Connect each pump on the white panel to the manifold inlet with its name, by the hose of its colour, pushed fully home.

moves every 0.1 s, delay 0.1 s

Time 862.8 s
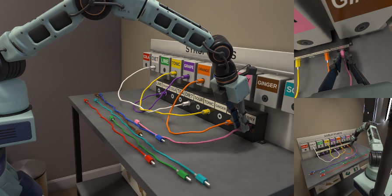C516 R580577441541588524550501413015e470486418

R518498510
R516499510
R514499508
R510499506
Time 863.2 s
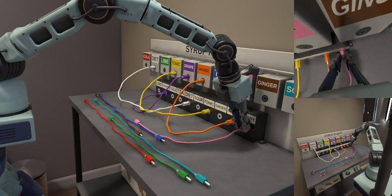C516 R581577442539589524550501413015e471488420

R506500504
R504500503
R503500502
hold
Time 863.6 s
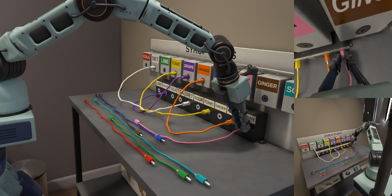C516 R581577442542588524550500413015e470486418

hold
R501500501501500498511
R499498500
R494492498
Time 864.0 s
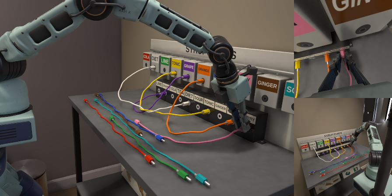C516 R581577442543587525550500413018e470485418

R490484496500499500500
R487473495500495500500e487484489
R485466497500490500500e486485485
R484461499500486500500
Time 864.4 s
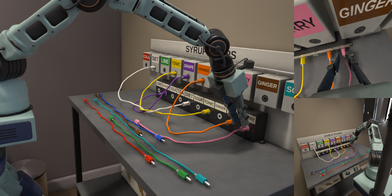C516 R577570441543587526552500415027e465480415

R482459502500483501500
R478460505500481501500
R473464508500480501500
R468474511500481501500
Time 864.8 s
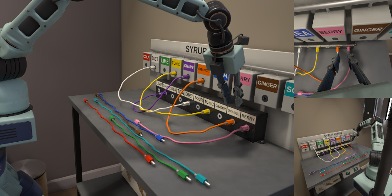C516 R569553442535587535571500430027e459474410

R463485514501481500500
R460495515501481500500
R458502515500481501500
R458507516500480501500
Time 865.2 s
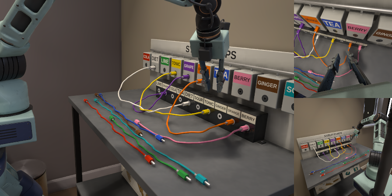C516 R553545447524587544588499453027e451467406

R459511516501480501500
R460513515501481501500
R461514515500481501500
R460515515500481501500
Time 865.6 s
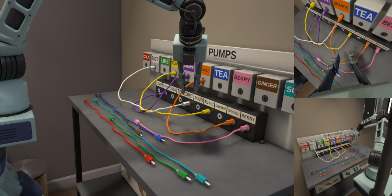C516 R535549454510587549598500480027e446464403

R460516515500481501500
R460517515500481500500
R461518516500480500500e500503494
R462519515500481501500
